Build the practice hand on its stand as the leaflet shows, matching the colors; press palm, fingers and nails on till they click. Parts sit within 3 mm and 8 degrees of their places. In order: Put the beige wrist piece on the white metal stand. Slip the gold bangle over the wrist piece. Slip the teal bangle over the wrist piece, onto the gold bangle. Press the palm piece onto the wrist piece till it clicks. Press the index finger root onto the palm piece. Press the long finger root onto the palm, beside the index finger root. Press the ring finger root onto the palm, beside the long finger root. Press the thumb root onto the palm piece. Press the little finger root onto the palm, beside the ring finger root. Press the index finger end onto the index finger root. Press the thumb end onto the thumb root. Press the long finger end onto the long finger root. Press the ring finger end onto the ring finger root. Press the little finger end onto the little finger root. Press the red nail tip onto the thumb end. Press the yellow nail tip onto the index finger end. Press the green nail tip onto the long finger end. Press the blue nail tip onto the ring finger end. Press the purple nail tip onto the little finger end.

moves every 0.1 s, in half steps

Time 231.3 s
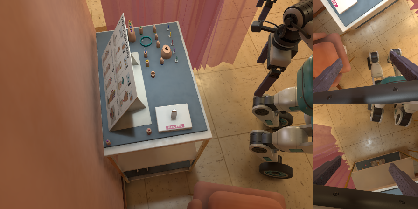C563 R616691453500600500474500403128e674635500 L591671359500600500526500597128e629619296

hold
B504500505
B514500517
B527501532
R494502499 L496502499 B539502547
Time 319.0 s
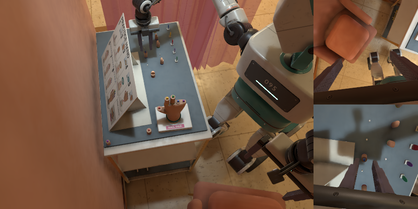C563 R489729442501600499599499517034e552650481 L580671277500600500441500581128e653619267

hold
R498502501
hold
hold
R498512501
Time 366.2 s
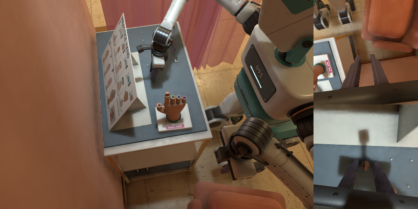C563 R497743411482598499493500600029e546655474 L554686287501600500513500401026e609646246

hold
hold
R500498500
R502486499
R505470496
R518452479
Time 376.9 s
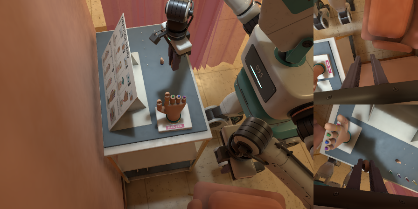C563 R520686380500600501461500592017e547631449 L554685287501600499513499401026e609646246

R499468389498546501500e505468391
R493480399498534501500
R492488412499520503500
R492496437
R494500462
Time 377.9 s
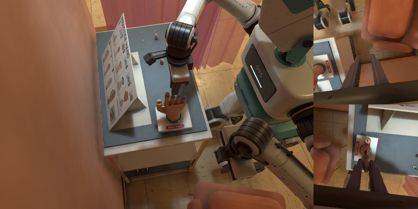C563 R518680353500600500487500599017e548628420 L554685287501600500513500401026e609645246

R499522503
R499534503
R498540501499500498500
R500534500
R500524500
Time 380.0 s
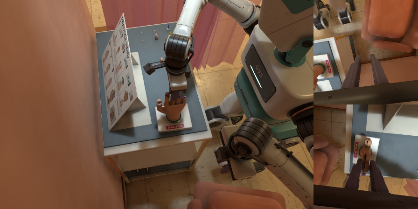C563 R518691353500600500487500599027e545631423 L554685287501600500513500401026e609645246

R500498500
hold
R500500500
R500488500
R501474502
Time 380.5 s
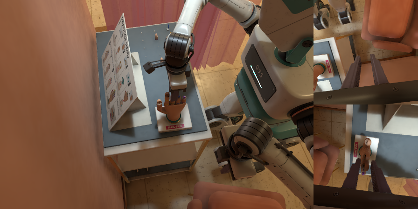C563 R518690353500600500487500599027e545631423 L554686287501600500513500401026e609645246

R500452506500496500500
R498436520500492500500
R495446548500478500500
R492472577500462500507
R491508594500450500500e494506590
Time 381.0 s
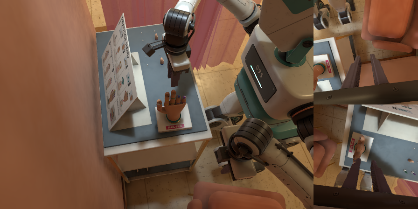C563 R517677363500600500470500595027e547628430 L554686287501600500513500401026e609646246

R492538596500444500500e493520597
R491558592502442499500
R489566586502442499500
R490568584500442500500
R492570583500442500500
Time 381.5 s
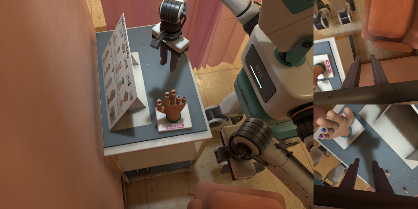C563 R515691386500600500428500570034e545638456 L554686287501600500513500401026e609646246

R491570581502442499500
R491572581502442499500
R491572581501442497500e518546568
R489570582500442500500
R489570582500442500500
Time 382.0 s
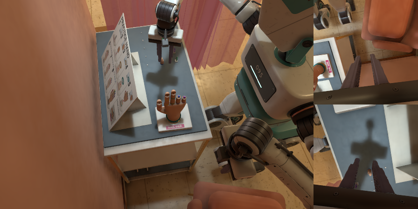C563 R512713411500600500401500515034e549652477 L554685287501600500513500401026e609646246

R489570582502446499500
R491562575502462499500
R492552564500478500500
R494538544500490500500
R496526525
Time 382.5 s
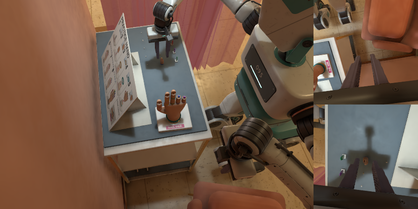C563 R510728430500600500401500484034e556663489 L554685287501600500513500401026e609646246

R497512509
hold
hold
R500512500
R501528502
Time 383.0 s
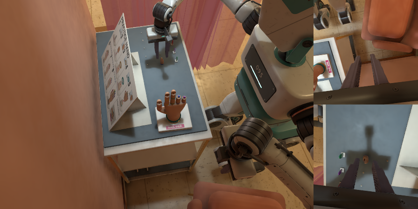C563 R509731431500600500401500484034e556664489 L554685287501600500513500401026e609646246

R501546502
R500554500
R500546500e497506499
R500530500501498502473
R500512500
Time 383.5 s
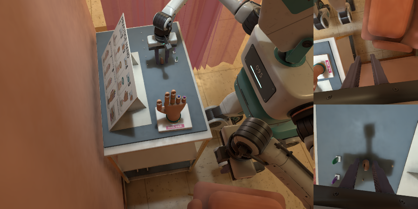C563 R509743431500600500401500483034e556667489 L554686287501600500513500401026e609646246

R502504499500500500500
hold
R500498500
R500488500
R499476496
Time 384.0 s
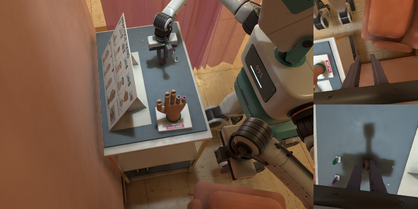C563 R509742431500600500401500483016e556667489 L554685287501600500513500401026e609646246

R503464478500502500500
R507454458500508500500
R509442438500522500500
R513434426499538498500
R514430422500550500500
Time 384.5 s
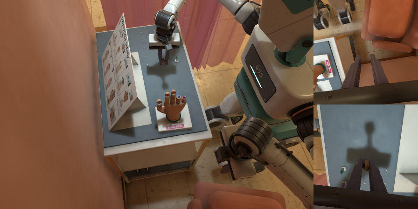C563 R511728418500600500400500500016e550661482 L554685287501600500513499401026e609646246

R513430420500556500500e471452444
R514428422500558500500e476446441
R514426423500560500500e482446439
R514424423498560501500e488448439
R514424423498560501500e493446435
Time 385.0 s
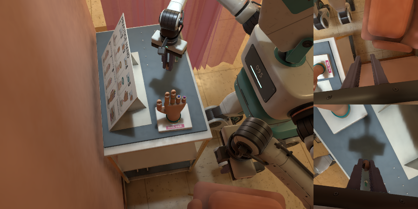C563 R515708396500600500415500553016e544646465 L554686287501600500513499401026e609646246

R516424427500558500500
R518424427500558500500
R517426425498560501500
R517426425498558501500
R516428423500556500500
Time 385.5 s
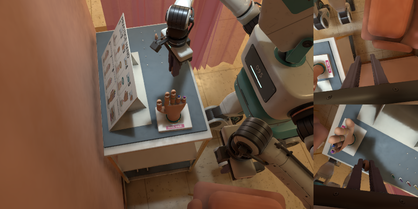C563 R520686376500600500457500590016e545632445 L554685287501600500513499401026e609645246

R517436418500554500500
R515458419500538500500
R511480425500522500500
R507498445498510501500
R504508467
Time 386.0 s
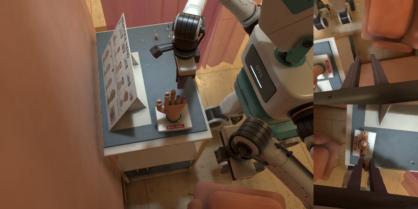C563 R524677355501600501487499599016e549626424 L554686287501600500513500401026e609645246

R500508487
hold
hold
hold
R500512500e503496501
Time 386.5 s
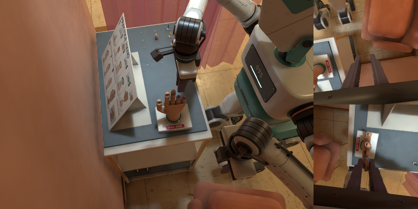C563 R524678354500600500487500599016e548627423 L554685287501600500513500401026e609646246

R500528500
R500542500
R501550502
R501544502
R500536500
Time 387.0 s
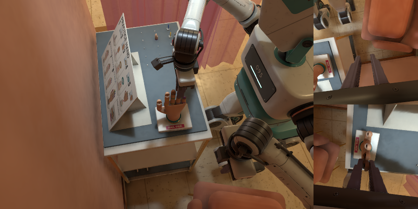C563 R524688354500600500487500599016e546629425 L554686287501600500513500401026e609646246

R499530498
R500524500500498500500
R500522500
R501524502
R501524502502500499500
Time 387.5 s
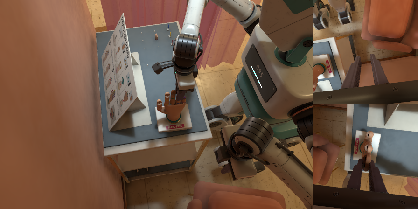C563 R524693354499600499487501599016e545630426 L554685287501600500513500401026e609645246

hold
R501514502
R501506502
R501500502
R501496502
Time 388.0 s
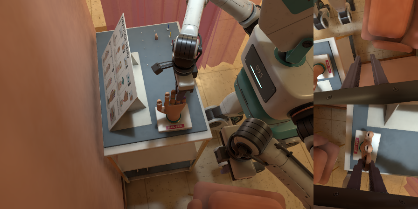C563 R524693354500600500487500599016e545631426 L554686287501600500513500401026e609646246

hold
R501494502
hold
hold
R501494502500500500511
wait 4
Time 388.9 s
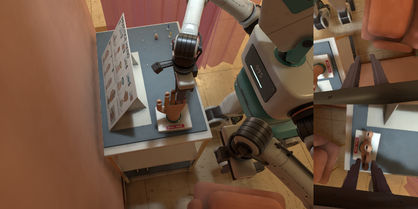C563 R524692354500600500487500599027e545630426 L554685287501600500513500401026e609645246

hold
R499494498
R500480500
R501460504
R501440515500502500500
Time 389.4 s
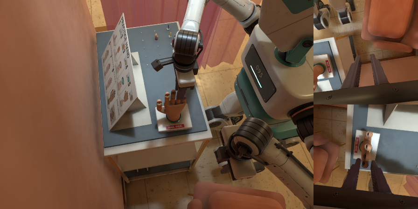C563 R524687354500600500487500599027e546629425 L554686287501600500513500401026e609645246

R499440536500508500500
R498456562500514500500
R493482587500524500500
R489508605502536499500e515496594
R485528613502544499505
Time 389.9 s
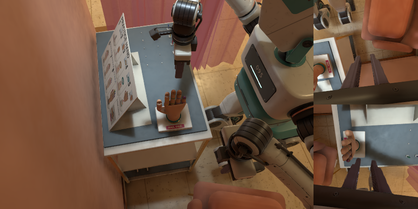C563 R522679373500600500506500600027e550625442 L554686287501600500513500401026e609646246

R483538613502546499500
R481544612502546499500
R479548608500546500500
R479550606500546500500
R477550607502546499500e527530573
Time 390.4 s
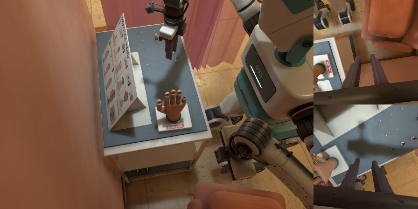C563 R518690401500600499545501589032e555633469 L554685287501600500513500401026e609646246

R476552605502546499500e529532566
R476554605502546499500e528540564
R474556606502546499500e527544561
R476556603502544499500e524554558
R476556603502544499500e522562554
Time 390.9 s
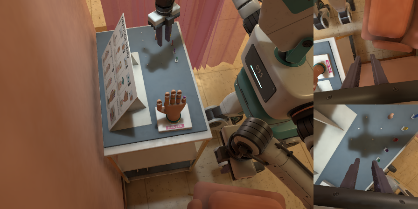C563 R510707433500600499582500558032e563645487 L554685287501600500513500401026e609645246

R476556605503546501500e524562547
R478556604503544501500e527560542
R478558604502542499500
R478558598500532500500
R482552586501518502500
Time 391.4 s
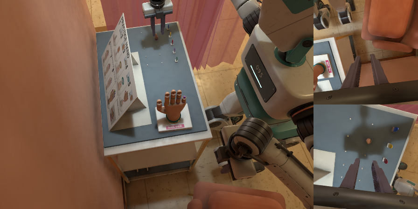C563 R504723462501600499598500522032e570661498 L554685287501600500513500401026e609646246

R488540565503510501500e513534515
R493528542e507524508
R497518522e506510504
R498506507
hold
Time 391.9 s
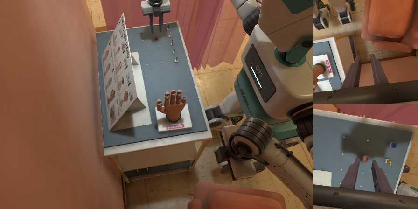C563 R502730473500600500598500517032e572666500 L554685287501600500513500401026e609646246

hold
hold
hold
R500512500
R500528500500502500500
R502548499
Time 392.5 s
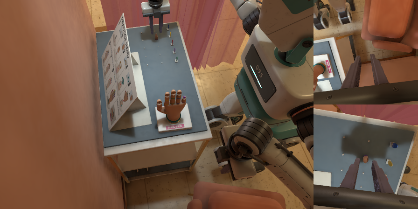C563 R502733472500600500599500517032e572667500 L554685287501600500513500401026e609646246

R500556500
R500546500
R500530500498500501474
R500514500
hold
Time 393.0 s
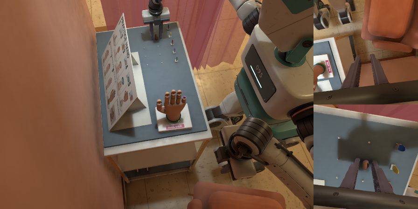C563 R502743472500600500599500517032e572669500 L554685287501600500513500401026e609646246

R500500500
hold
hold
R500498500
R502488499
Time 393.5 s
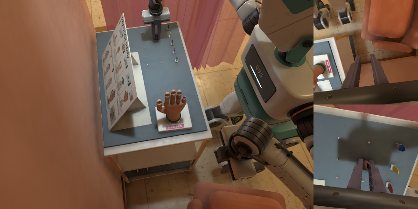C563 R502743472500600500599500517015e572669500 L554686287501600500513500401026e609646246

R503474495
R505460477502496499500
R509448457502488499500
R514438441500468500500
R516434435499446498500
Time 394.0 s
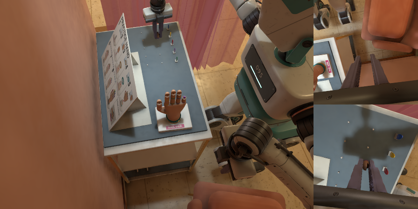C563 R505729462499600500594500534015e571666499 L554685287501600500513500401026e609646246

R516438442499430498500
R514446449500424500500
R513448451498422501500
R513450451499420498500
R514452453499420498500
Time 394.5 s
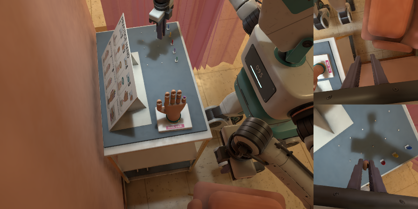C563 R509714448500600500546500589015e566660495 L554685287501600500513500401026e609646246

R514452455500420500500
R514450453500420500500e485470480
R514452453499422498500
R513452451499422498500
R515454451500420500500
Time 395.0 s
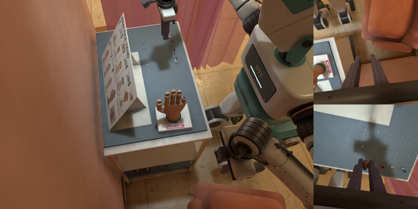C563 R513700435500600500471499596015e561653490 L554686287501600500513499401026e609646246

R515456451500420500500
R516458448499420498500e482474472
R516460446499420498500e481472468
R516460446500422500500e480476467
R515464444498422501500e480478465
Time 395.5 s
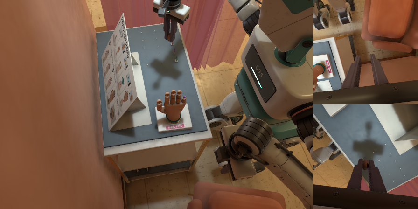C563 R517689420500600501413499549015e556646481 L554686287501600500513499401026e609646246

R516468440497420499500e483472461
R515472438500420500500e486466458
R515474438500420500500e483472455
R514478436500420500500e487472454
R514482434500422500500e488472451
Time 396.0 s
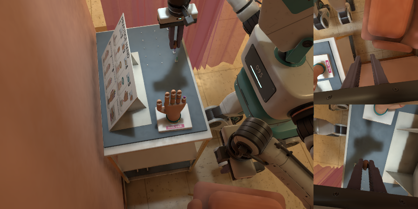C563 R521682404500600501402500481015e551638469 L554686287501600500513499401026e609645246

R514484434500422500500e483482451
R512488435499420498500e481488449
R511490433497420499500e489482447
R513492430498420501500e489484447
R513494430500420500500e483494442
